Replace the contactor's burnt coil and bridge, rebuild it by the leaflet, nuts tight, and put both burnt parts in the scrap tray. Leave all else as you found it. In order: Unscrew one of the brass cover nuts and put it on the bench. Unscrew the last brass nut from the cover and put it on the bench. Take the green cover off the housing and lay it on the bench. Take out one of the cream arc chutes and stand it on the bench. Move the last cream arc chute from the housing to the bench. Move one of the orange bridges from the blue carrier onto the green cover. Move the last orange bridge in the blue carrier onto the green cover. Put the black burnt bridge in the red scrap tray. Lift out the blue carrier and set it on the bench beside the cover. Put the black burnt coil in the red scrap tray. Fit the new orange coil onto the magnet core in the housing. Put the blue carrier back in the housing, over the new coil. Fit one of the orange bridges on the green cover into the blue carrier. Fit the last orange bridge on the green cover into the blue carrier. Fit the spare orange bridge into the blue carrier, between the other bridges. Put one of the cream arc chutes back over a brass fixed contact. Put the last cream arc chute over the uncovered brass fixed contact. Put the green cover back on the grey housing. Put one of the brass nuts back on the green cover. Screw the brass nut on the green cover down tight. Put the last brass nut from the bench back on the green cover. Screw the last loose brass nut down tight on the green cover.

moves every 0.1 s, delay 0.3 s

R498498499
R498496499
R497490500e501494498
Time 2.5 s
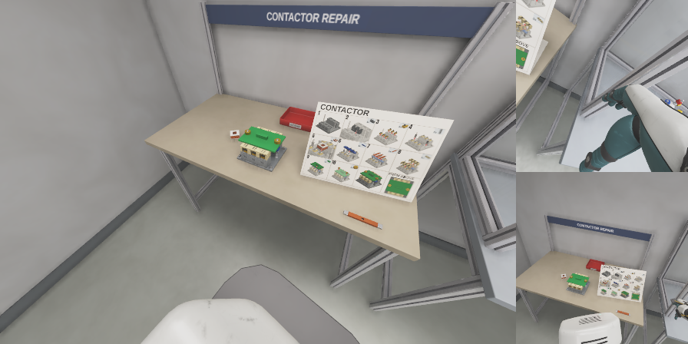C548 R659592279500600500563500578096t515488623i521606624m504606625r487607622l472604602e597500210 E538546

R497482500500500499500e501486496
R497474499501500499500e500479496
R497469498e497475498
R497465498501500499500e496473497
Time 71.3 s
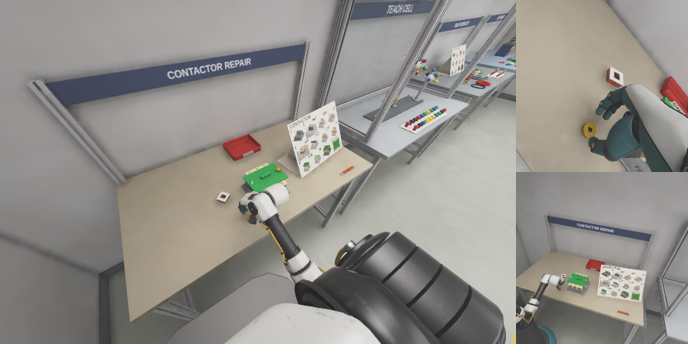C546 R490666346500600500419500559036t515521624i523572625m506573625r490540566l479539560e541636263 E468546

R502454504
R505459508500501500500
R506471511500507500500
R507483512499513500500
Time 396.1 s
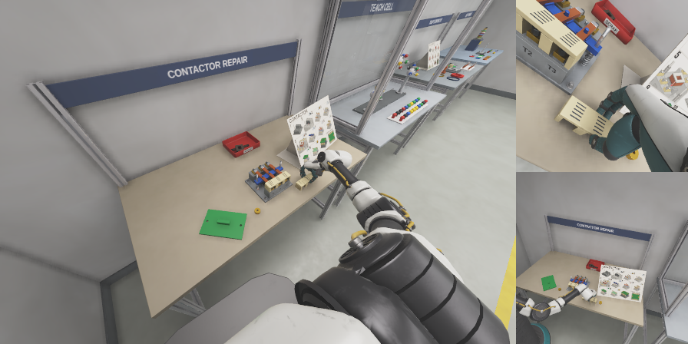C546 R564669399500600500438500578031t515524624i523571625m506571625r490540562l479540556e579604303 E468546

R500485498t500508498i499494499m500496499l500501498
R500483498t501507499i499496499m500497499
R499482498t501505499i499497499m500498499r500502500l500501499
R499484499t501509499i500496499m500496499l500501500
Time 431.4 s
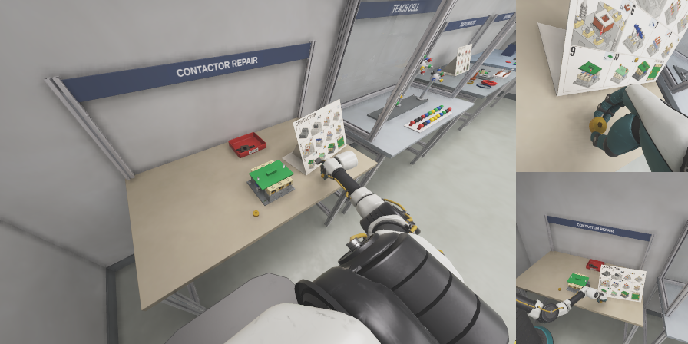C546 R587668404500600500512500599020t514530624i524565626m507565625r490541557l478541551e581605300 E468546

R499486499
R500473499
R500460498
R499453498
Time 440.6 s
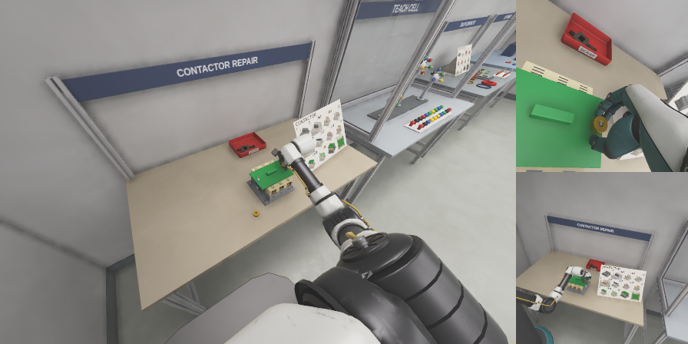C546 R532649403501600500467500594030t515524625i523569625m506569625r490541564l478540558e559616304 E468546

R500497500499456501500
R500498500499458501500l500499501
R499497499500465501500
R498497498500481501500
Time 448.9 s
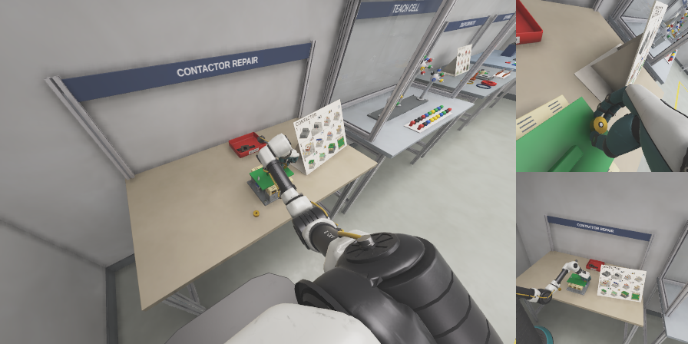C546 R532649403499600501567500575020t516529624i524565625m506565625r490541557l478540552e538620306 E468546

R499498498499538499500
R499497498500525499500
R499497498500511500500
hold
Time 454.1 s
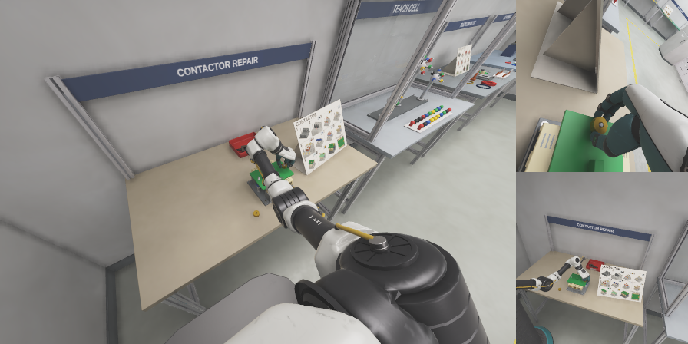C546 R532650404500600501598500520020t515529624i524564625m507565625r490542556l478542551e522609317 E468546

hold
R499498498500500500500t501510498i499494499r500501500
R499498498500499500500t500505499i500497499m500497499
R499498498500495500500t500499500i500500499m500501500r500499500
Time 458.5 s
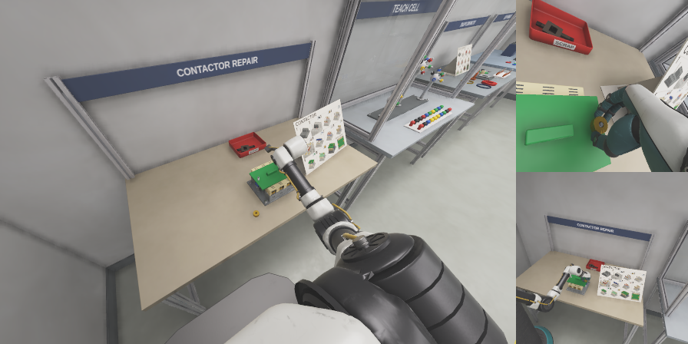C546 R532650403499600501517500599020t514530624i524565625m506566625r491540558l479540553e553619303 E468546

R499498499499555499500
R499498498499550499500m500494498r500501499l500501499
R499498498499543499500
R499498498499535499500
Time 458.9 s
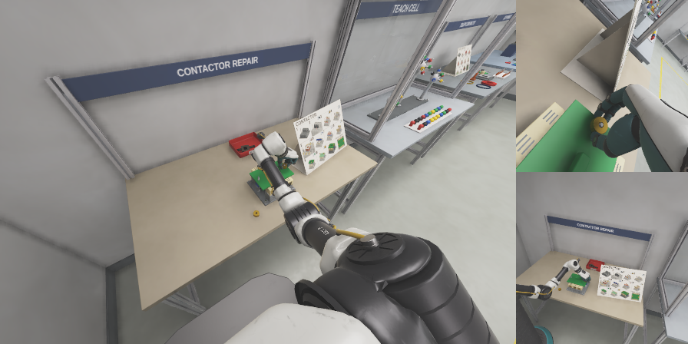C546 R532650404499600501583500556020t515529624i524565625m506565625r490541557l479541552e532617309 E468546

R499498497500522500500
hold
hold
Rr500501500
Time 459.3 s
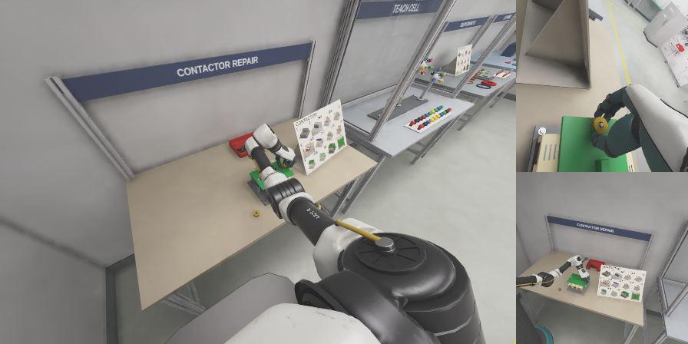C546 R532650404500600500600500504020t514529624i524565625m506565625r490542556l478542551e519603321 E468546

R499498498499498500500t501505499i500497499m500497499
R499498498499495500500t499500500i500501500m500501500r500499500
R499498498500482500500t500498500i500502500m500503500r500499500
R500498497500468500500t500497500i499502500
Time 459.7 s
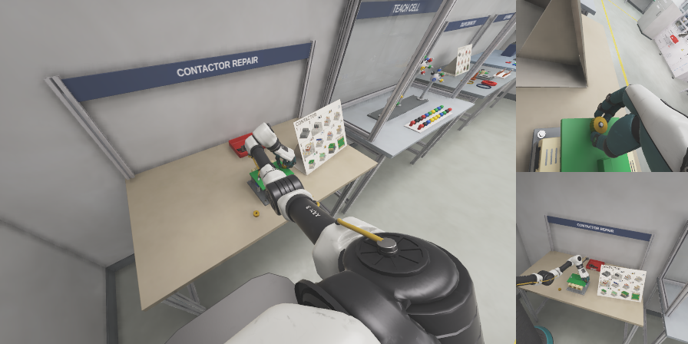C546 R532650403500600501600500500021t515529624i524565625m506565625r490543556l478542551e518601322 E468546

R500498497500458500500
R501498498500451500500t500499500
R500498498500444500500
R500498498501441500500
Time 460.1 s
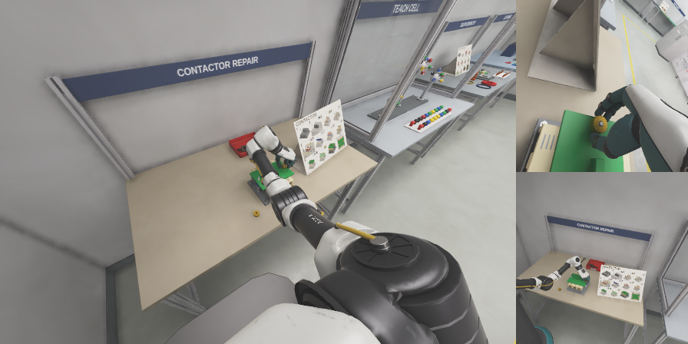C546 R532650403500600500595500530026t515527624i524568625m506568625r490542556l478542551e521608318 E468546

R500498499501440500500
R500498499500440500500
R500498499500440501500i501499500
R500498498500444501500
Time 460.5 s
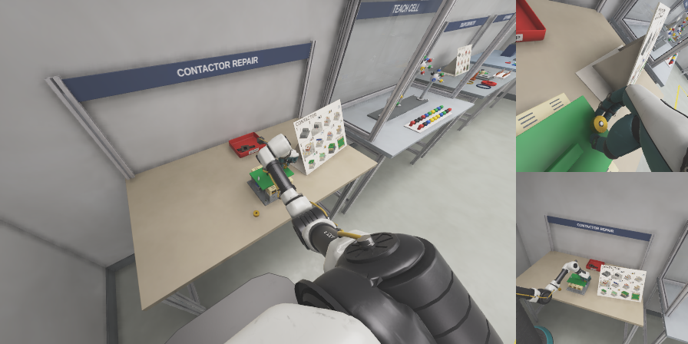C546 R532650403501600500548500587027t515526624i523569625m506568625r490542556l478542551e537620306 E468546

R500498499500447501500
R500498499500451501500
R500498500499453501500
R500498500499454501500
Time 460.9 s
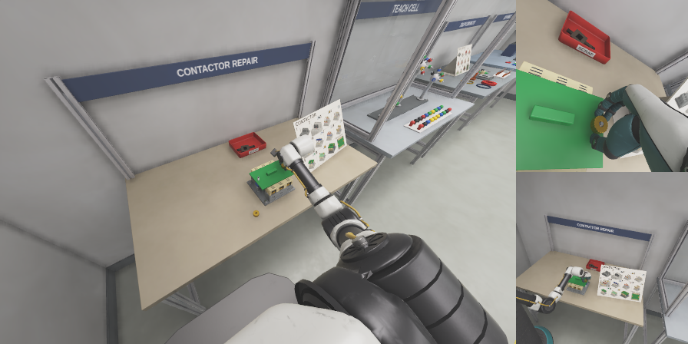C546 R532650403502600500471500596027t515526624i524568625m506568625r490542556l478542551e558617304 E468546

R500498500499457501500i499500500
R500498500500458501500
R499498499500463501500
R499497498500477501500
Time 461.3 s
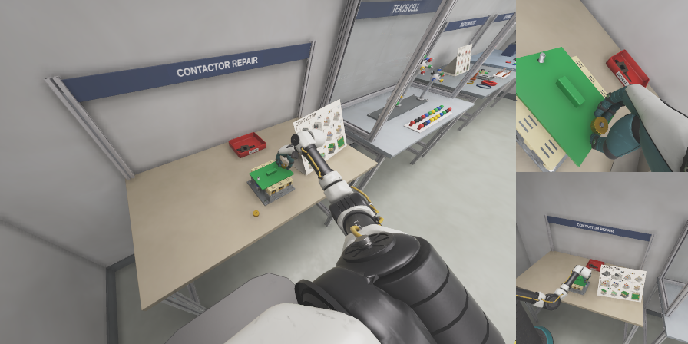C546 R532650403501600500419501558027t515526624i524568625m506568625r490542556l478542551e564608311 E468546

R500497498500491500500
Ri500501500
Rt500499500r500499502l500499501
Rm500501500r500499506l500498505
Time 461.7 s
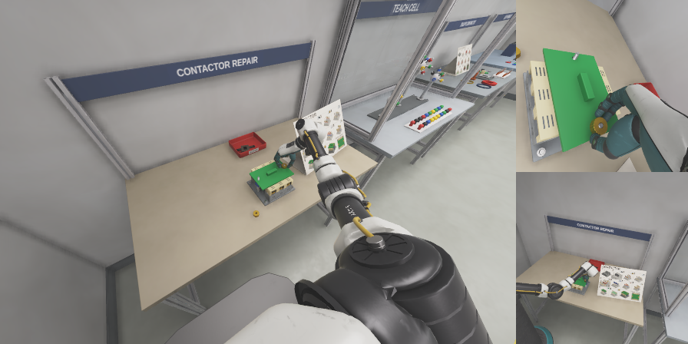C546 R532650403500600500402500521027t515526624i523568625m506568625r490542556l478542551e555599321 E468546

R499498498r500499505l500499504
Rt500504500i500495500m501496500r500499508l501498507
R499498498500501500500l501499505
R500498498500504500500m500495500
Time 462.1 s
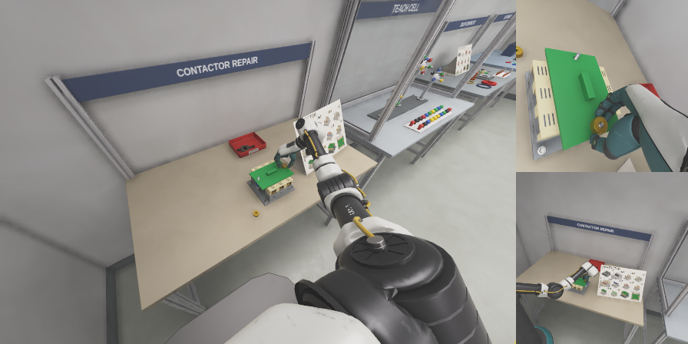C546 R532650404500600500402500520028t515525624i523569625m506569625r490541560l478540554e554599322 E468546

R500498498500511500500t501501500i500499500m500500499r500501500
R500498498500519499500t501507499i500498499m500498499r500501498l500500499
R501498498500531499500t502511497i499495498m500496498r500500497l500500497
R500498498501541500500t502512497m500495498r500500497l501500497
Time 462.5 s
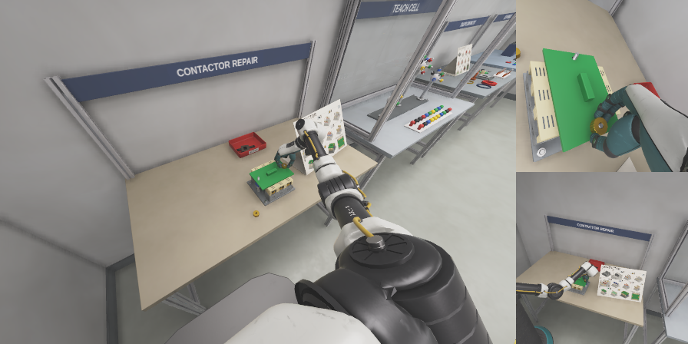C546 R532650403500600500403500524023t515527624i523565626m506566626r490540566l479539559e555600321 E468546

R499498497501545501500t501512497i499493498m499493498r500500497
R499498497501545501500t501510497i499492498r500500497l501501498
R499498498500547500500r500500497l500500498
R499498498500550500500l500500498
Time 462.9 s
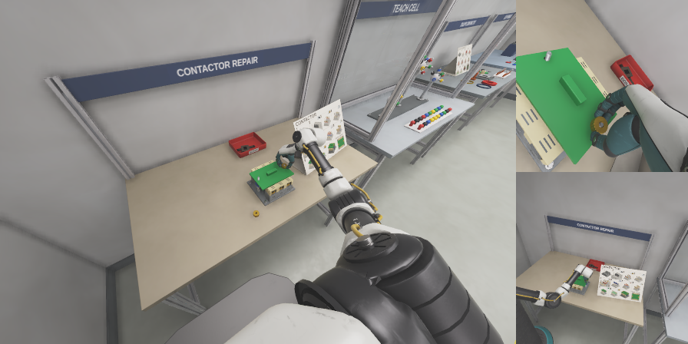C546 R532650403501600500423501564021t515530624i524565625m506566625r491540563l479539557e563607313 E468546

R498498498500553500500r499500497l500500498
R499498498500556500500
R499498498500558499500r500501498l500501498
R499498498499559499500
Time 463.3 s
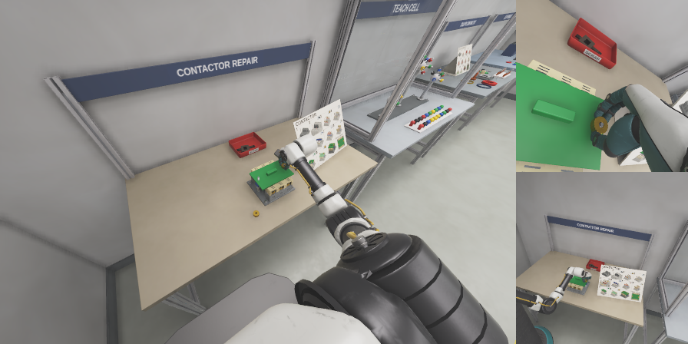C546 R532650403500600500478500598020t515530624i524565625m506566625r491540560l479539554e561615304 E468546

R499498498499559499500
R499498498499559499500r499501499l500501499
R499498498499556499500
R499498498499549499500
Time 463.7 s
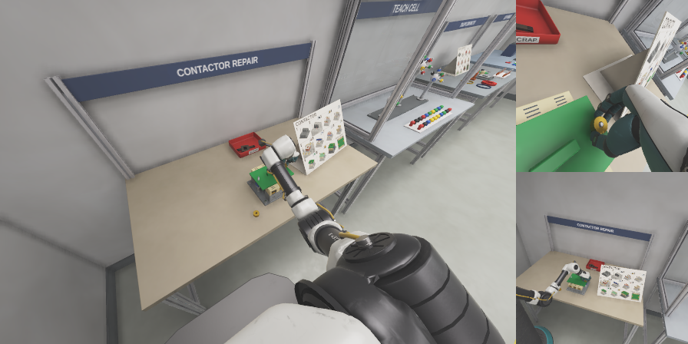C546 R532650403499600501554500584020t516530624i524565625m506565625r490541558l479540552e542621305 E468546

R499498498499541500500t500511497r500501499l500501499
R499498498500536500500
R499498497500523500500
hold
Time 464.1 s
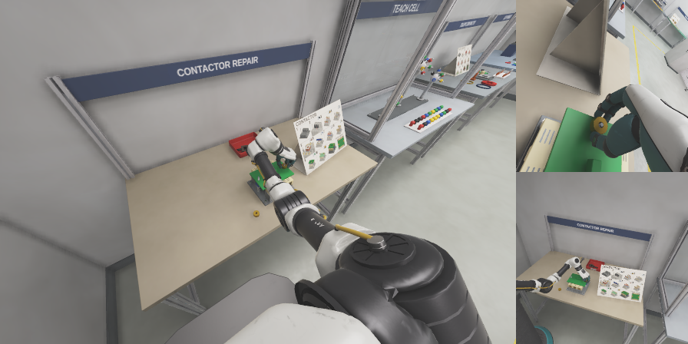C546 R532650404500600501596500527020t516529624i524565625m506565625r490542557l478541551e524611315 E468546

hold
R499498497499500500500
hold
hold
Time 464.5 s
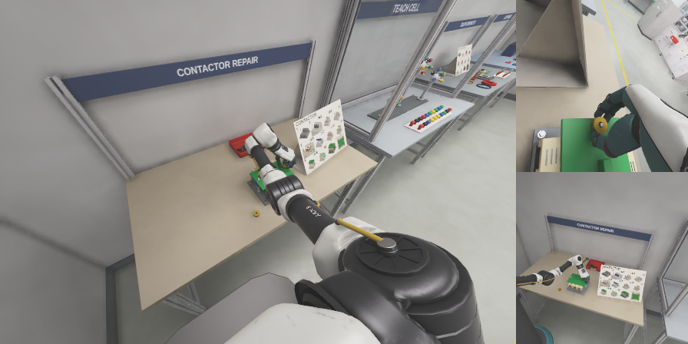C546 R532650403500600501600500501020t515529624i524565625m506565625r490542556l478542551e518601322 E468546

hold
R499498497500498500500t500506499i499497499m500497499
R499498497500495500500t500499500i500499500m500499500
R499498497500482500500t500498500i500502500m500502500
R499498497500468500500t500497500i500502500m500503500
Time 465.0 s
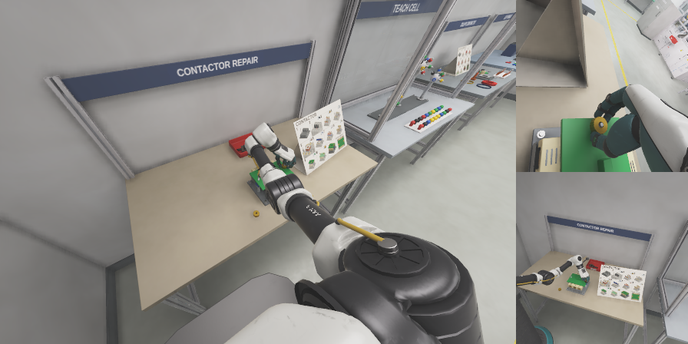C546 R532650403500600500600500500020t515529624i524565625m506565625r490542556l478542551e517600322 E468546

R500498497500458500500
R500498498500451500500
R500498499500444500500
R500498499500440500500
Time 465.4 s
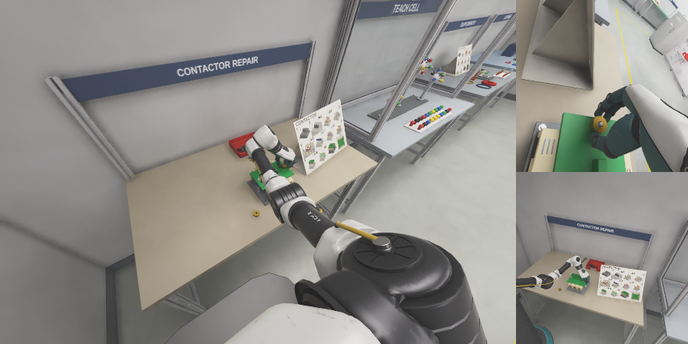C546 R532650403500600500597500523025t516527624i524568625m506567625r490542556l478542551e521608317 E468546

R501498498500440500500
R500498498500440501500
R499498498500441501500
R499498499500444501500
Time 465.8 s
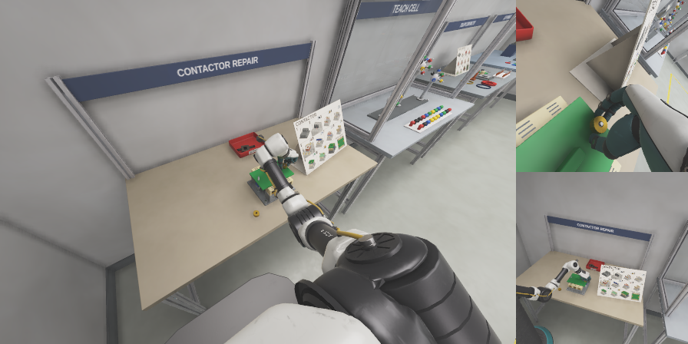C546 R532650403501600500557500582027t516526624i524568625m506568625r490542556l478542551e537620307 E468546

R500498499500448501500
R500498499500451501500
R500498499500452501500
R500498499500454501500
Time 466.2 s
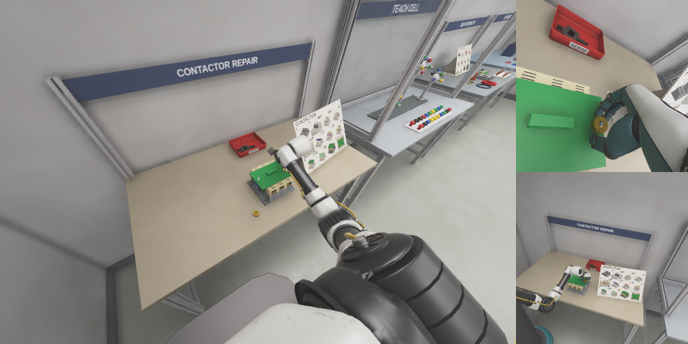C546 R531650403502600500480501598027t516526624i524568625m506568625r490542556l478542551e558617304 E468546

R501498500499456501500
R500498500499457501500
R499498499500463501500
R498497498500477501500
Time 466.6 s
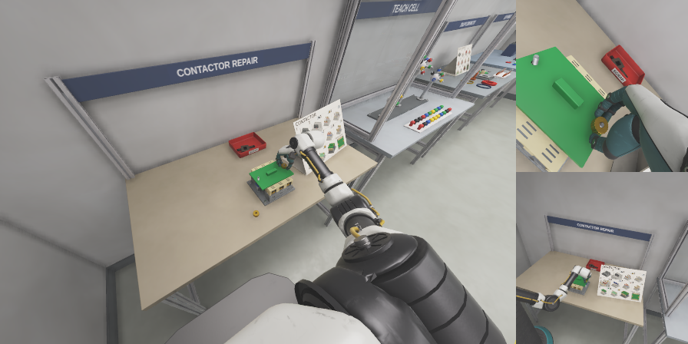C546 R532650403501600501424501565027t516526624i524568625m506568625r490542556l478542551e564608311 E468546

hold
Ri500501500r500498502l500499501
Rr500498503
Rt499499500m500501500r500499506l501498505
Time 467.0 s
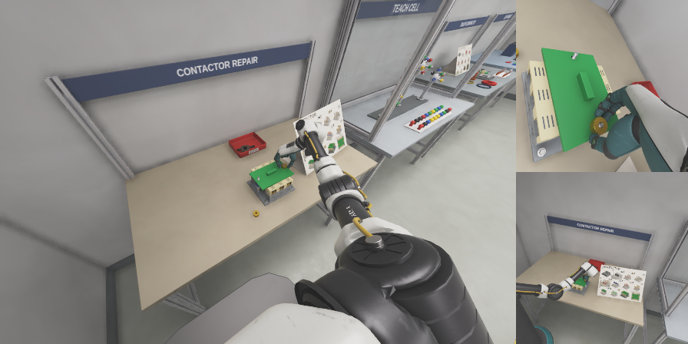C546 R532650403500600500402500521027t516526624i524568625m506568625r490542556l478542551e555600321 E468546

Rm501501500r500500504l501499503
Rt499504500i500495500m501495500r500500507l501498507
R499498498501501500500t500504500m501495500
R500498498501504500500m500495500
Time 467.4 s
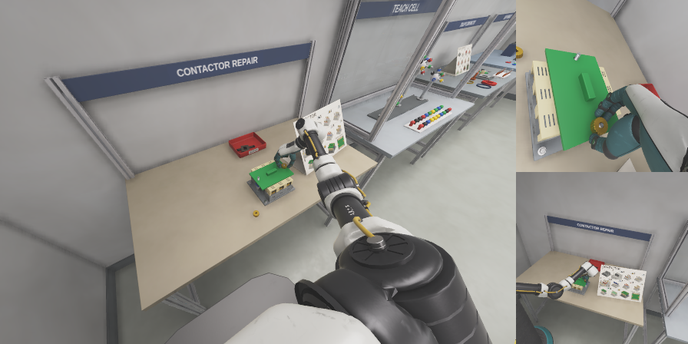C546 R532650403500600500402500520028t516526624i524568625m506568625r490540559l478541553e554599322 E468546

R501498498500511499500i500499500m500499500
R501498498500519499500t501507498i499498499m499497498r500500498l500501499
R500499498500531500500t501511497i499495498m499494497r500500497l501500497
R500498497500540500500t501511497r500500497l501500497
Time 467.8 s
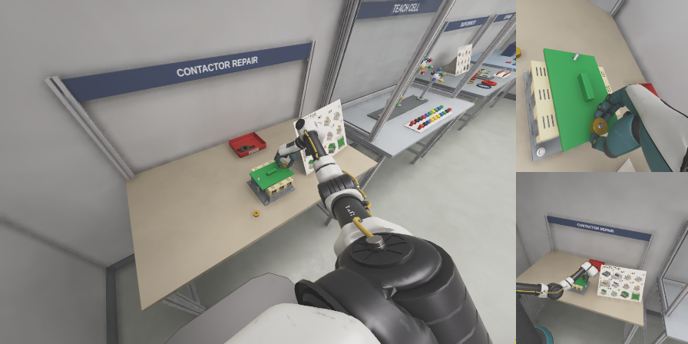C546 R532650403500600501402500522023t515527624i524565626m507566626r490540566l479539559e555600321 E468546

R499498497500545501500t501510498i499493499m500493498r500500497l501501497
R499498498501546501500r500500497l501500497
R499498498501547500500t502509498i499493498r500500497l500500498
R499499498500550500500r500500497l500500498
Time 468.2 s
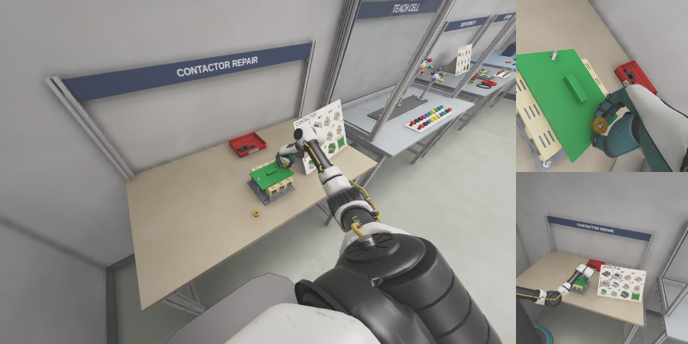C546 R532650403501600500418501557020t514530623i524565625m506566625r490540564l479539557e563607312 E468546

R499499498500554500500
R499498498500557500500r500501497l500501498
R499498498499557499500
R499499498499557499500
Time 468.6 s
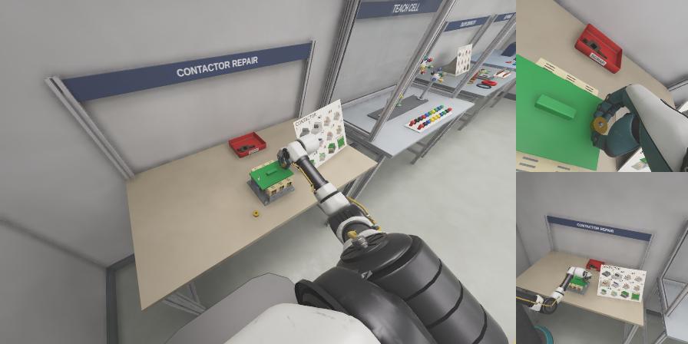C546 R532650403500600500469500595020t514530624i524564625m506566626r490540560l479539554e561615304 E468546

R499499498499558499500r500501499l500501499
R499498498499558499500
R499498498499557499500
R499498498499550499500t501510497r499501499l500501499
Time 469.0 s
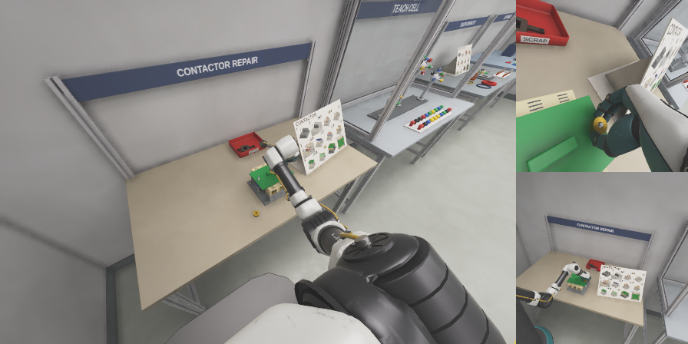C546 R532650403499600500545500589020t515530624i524564625m506565625r490541557l479540552e542620305 E468546

R499498498499543499500
R499498498500535500500
R499498497500522500500
hold
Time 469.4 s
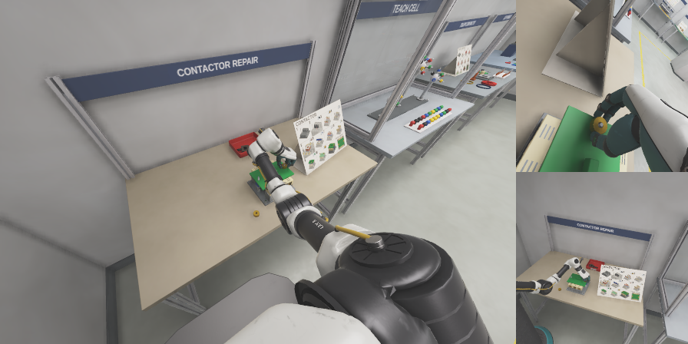C546 R532650404500600501594500533020t515529624i524564625m506565625r490542557l478541551e524611315 E468546

hold
Rm500494498r500501500
R499498497500499500500t500505499i499497499m500497499
R499498498500495500500t500499500i500501500m500501500r500499500
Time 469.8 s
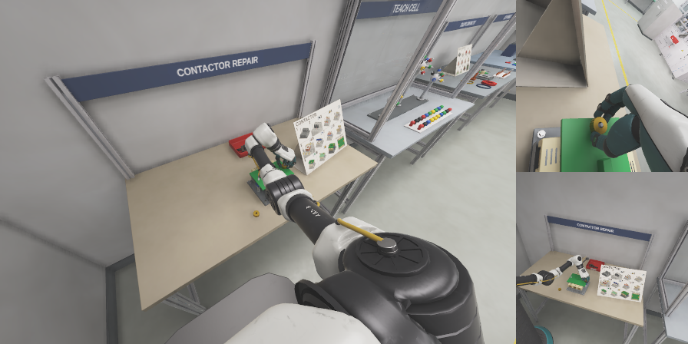C546 R532650403500600501600500500020t515529624i524564625m506565625r490542556l478542551e518601322 E468546

R499498497500482500500t500498500i500502500m500502500r500499500
R499498497500468500500t500497500i500503500m500503500
R500498497500458500500i500501500
R500498499500451500500t500499500
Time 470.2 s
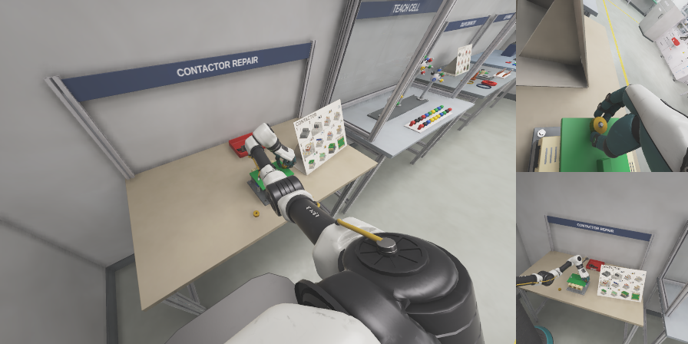C546 R532650403500600500600500505023t515528624i524566625m506566625r490542556l478542550e518601322 E468546

R500498499500444500500
R500498498500441500500
R501498498501440500500
R500498498501440500500
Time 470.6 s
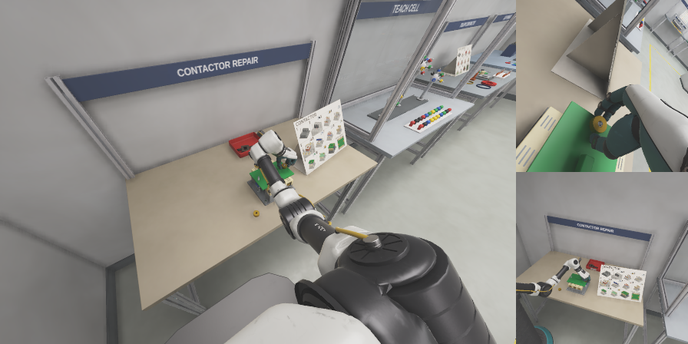C546 R532650403500600500579500561027t515526624i525568625m506569625r490542556l478542550e528615312 E468546

R500498499500441501500
R500498499500444501500
R500498499500447501500
R499498499500451501500i500499499
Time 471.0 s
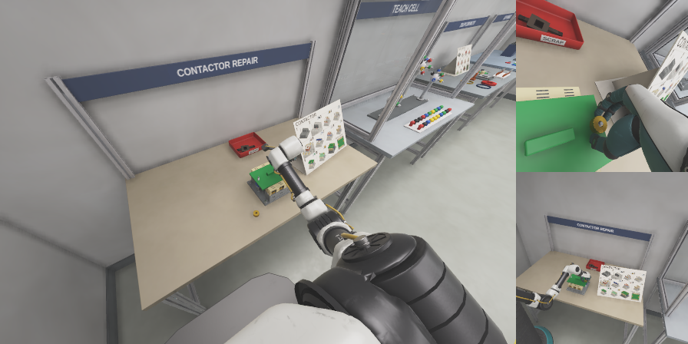C546 R532650403501600500509500600027t515526624i525568625m506569625r490542556l478542550e549620304 E468546

R500498499499453501500
R500498500499454501500
R501498500499456501500i500501500
R500498500500458501500
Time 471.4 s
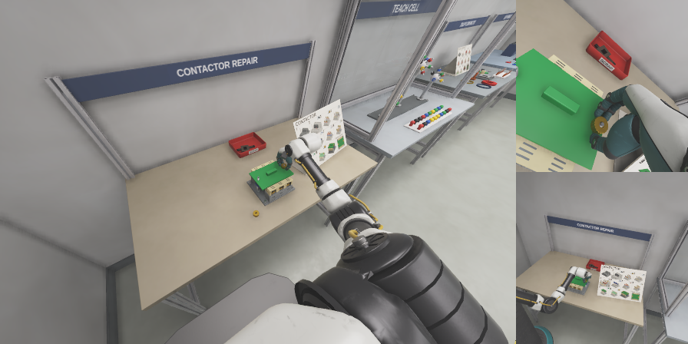C546 R531650403501600500441500581027t515526624i524567625m506569625r490542556l478542550e563613306 E468546

R499497499500463501500
R498497498500477501500
hold
Rr500500502l500499501
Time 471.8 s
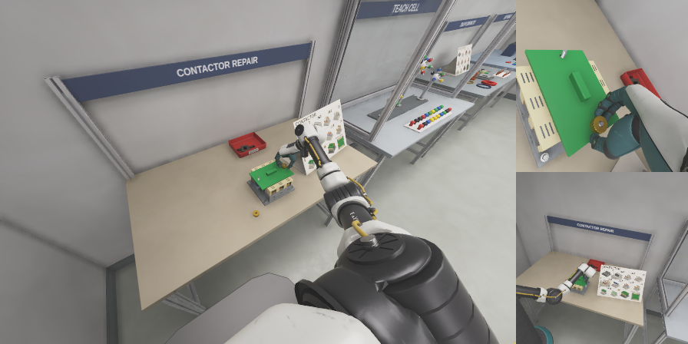C546 R532650404500600500406500533027t515526624i525568625m506568625r490542556l478542550e559604317 E468546

hold
Ri500500501l500499501
Rt500499500i499501501m500501500r500500502l501498503
Rt500503501i499496501m500495500r500498508l501498508
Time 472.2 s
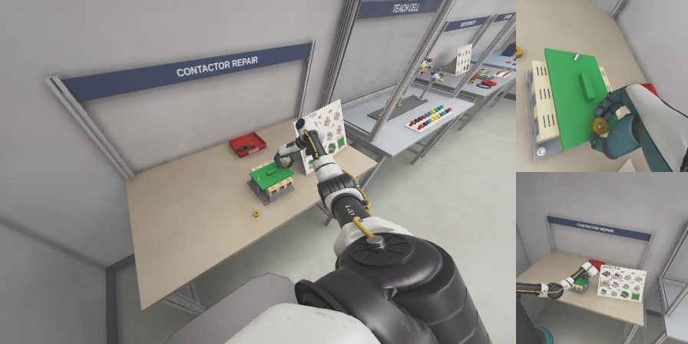C546 R532650403500600500402500520027t515526624i525568625m506568625r490542557l478541551e555599322 E468546

R499498498500501500500i499495500
R500498498500504500500t500504500
R500498498500510499500t500504499i500498499m500499499
R500498498500519499500t501509497i500497499m500497498r500501498l501501498
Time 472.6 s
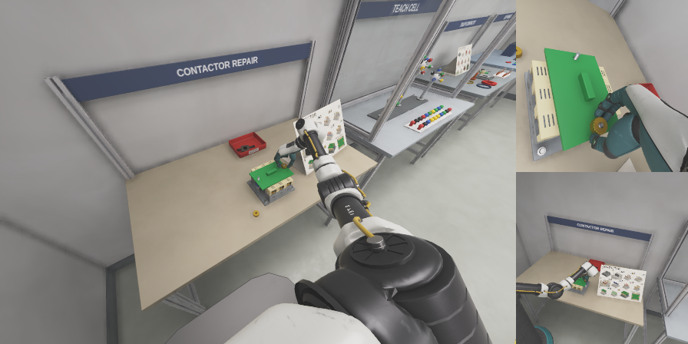C546 R532650403500600500402500521025t515527624i524567626m506566626r490540563l479539557e555599322 E468546

R500498498501531500500t502513496i499494498m500494497r500500497
R500498497501540500500r500500497l501500497
R500498497501545500500t501510498r500500497l500500498
R499498498500546501500t501511497i499493498m499492497r500500497l500500498
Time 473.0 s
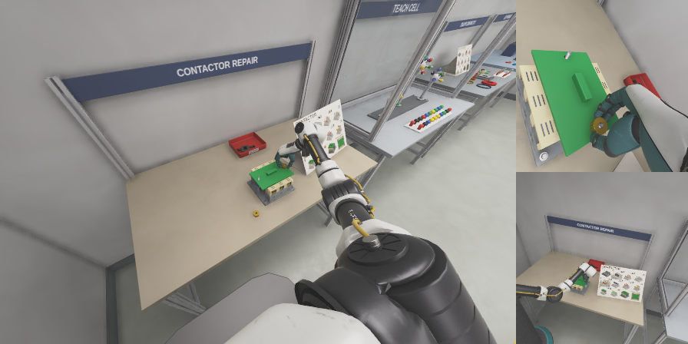C546 R532650403501600500408501538022t515528624i524565625m506566625r490540565l479539558e558602318 E468546

R499498498500547501500r500500497l500500498
R499498498500550500500r500500497l501501498
R499498498500554499500l501501498
R499498498500556499500t502510497r500501497l500501498
